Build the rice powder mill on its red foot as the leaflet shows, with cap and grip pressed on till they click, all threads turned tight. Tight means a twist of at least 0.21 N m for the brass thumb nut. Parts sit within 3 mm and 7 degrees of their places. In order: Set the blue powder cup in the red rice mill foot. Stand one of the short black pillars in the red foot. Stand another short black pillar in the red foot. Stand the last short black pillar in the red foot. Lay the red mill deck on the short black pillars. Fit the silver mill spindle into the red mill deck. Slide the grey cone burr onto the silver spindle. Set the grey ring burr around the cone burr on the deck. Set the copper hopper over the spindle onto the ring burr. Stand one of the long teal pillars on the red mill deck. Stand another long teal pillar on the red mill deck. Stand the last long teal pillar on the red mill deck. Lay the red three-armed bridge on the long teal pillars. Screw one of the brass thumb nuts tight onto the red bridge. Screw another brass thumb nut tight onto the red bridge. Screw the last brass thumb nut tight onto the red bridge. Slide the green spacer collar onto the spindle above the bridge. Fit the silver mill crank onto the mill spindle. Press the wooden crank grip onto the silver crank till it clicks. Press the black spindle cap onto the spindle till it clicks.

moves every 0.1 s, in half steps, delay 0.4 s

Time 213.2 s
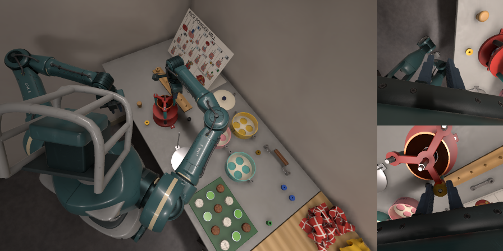C564 R497710395501600499487501599025e534651331 L429711369500600501595500531025e355653382

R506500501502534498500
R506500501502516498500
R506500501502512498500
R506500499502512498500
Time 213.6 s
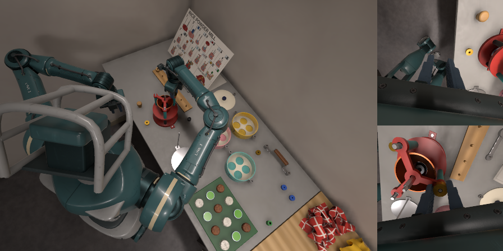C564 R497710395500600499552501586025e534650331 L429711369500600501595500531025e355653382

R506500499502512498500
hold
hold
R500500500500500500500
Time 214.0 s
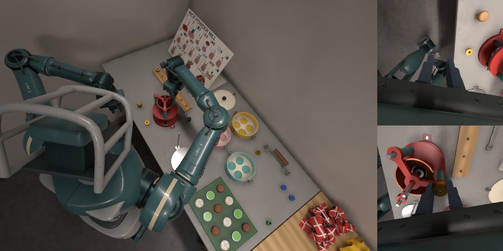C564 R497710395500600499561500579025e534649330 L429711369500600501595500531025e355653382

hold
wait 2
R504500499500484498510
R506500499500464498509
R502500500500434500500
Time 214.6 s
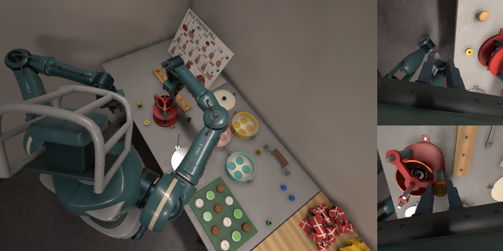C564 R497710395500600499564500577025e534649330 L429711369500600501595500531025e355653382

R500500500500408500500
R500500500500396500500
R500500500500392500500
R500500500500392500500
